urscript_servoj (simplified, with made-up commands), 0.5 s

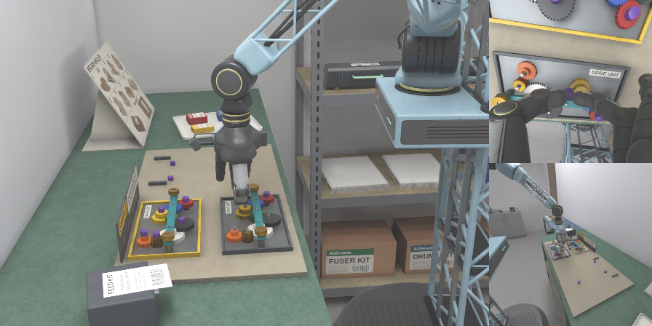R joints -78 48 -55 119 55 45 67, 525 313 76, 2 -5 -100, 20 -98 5, 7, tips 0 -18 159, 30 109 169, 0 13 160, -30 110 168. Torso joints 521. Base. Camera 406 1512 639, 8 -92 -37, -100 -7 -3
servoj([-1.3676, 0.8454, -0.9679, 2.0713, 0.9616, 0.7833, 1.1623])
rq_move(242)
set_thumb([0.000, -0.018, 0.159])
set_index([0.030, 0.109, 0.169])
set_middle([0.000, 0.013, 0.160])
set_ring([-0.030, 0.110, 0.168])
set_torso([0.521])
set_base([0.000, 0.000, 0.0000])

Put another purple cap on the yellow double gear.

servoj([-1.3399, 0.8052, -0.9517, 2.1391, 0.9735, 0.7347, 1.0475])
rq_move(255)
set_thumb([0.000, -0.014, 0.157])
set_index([0.030, 0.110, 0.168])
set_middle([0.000, 0.009, 0.158])
set_ring([-0.030, 0.109, 0.169])
set_base([0.000, 0.000, 0.0001])
